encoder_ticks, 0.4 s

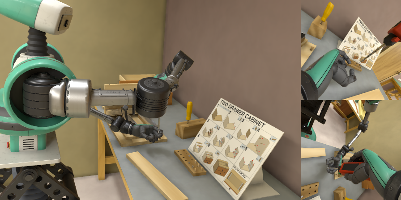R joints 90 15 -75 68 118 -80 -98, 501 78 288, 27 31 -91, -78 62 -2, 36, tips 15 19 125, 21 69 125, 5 70 125, -11 70 122, -28 64 109. L joints 24 51 -54 94 24 13 108, 510 95 92, 18 -97 -17, -98 -18 -1, 10, tips 17 -29 106, 18 -65 108, 7 -44 74, -10 -40 66, -21 -39 60. Torso joints 318. Base. Camera 6 -988 646, 37 88 -30, 92 -38 5
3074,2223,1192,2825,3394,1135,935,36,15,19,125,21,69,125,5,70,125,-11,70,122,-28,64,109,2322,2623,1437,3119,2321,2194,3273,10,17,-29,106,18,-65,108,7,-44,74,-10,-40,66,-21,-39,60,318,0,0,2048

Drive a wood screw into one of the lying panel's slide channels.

3096,2216,1209,2814,3400,1112,949,21,15,64,108,20,45,116,5,57,120,-11,64,121,-27,63,109,2321,2678,1426,3118,2328,2244,3298,10,17,-28,107,18,-65,108,7,-44,74,-10,-40,66,-22,-39,59,318,0,0,2048
